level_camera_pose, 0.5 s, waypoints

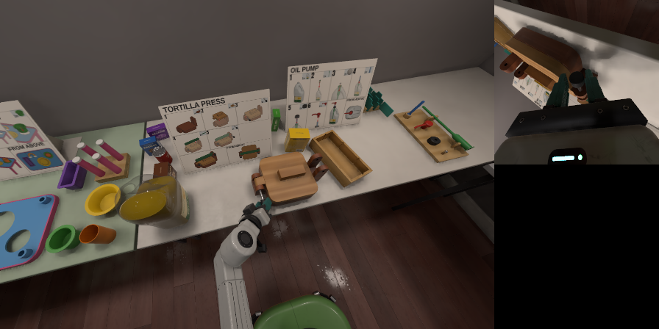R 64 622 176, 38 63 68, -74 64 -18, 33. Base. Camera 680, 0 87 49, 100 0 0
R516655294538563568426564482033 B500500500

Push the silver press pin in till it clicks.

R513649290532571562409542498077
